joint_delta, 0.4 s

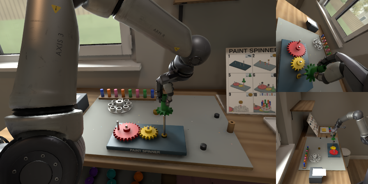R joints 155 8 -78 114 67 -70 -121, 285 -455 174, 2 0 -100, 99 16 2, 17, tips 13 24 104, 20 53 105, 5 54 105, -8 36 47. Torso joints 694. Base. Camera -146 -245 435, 87 -25 -43, -30 -95 -6

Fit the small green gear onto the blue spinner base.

R498513511510512519482485t501510498i499495499m499495498r500500499
